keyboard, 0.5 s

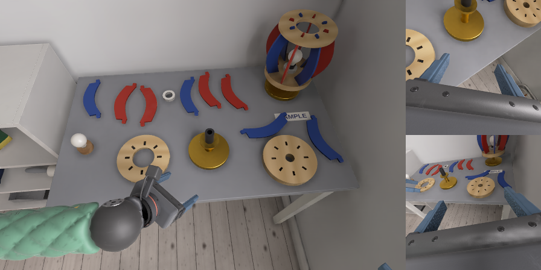R 369 452 16, -33 33 88, 94 -1 35, 110. L -59 585 183, 45 70 55, 77 0 -64, 86. Base. Camera 697, 0 86 51, 100 0 0

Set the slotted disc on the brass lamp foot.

R> a47 f12 w30 i6 q2 l11 x40 L> d40 r29 w8 k5 e1 j5
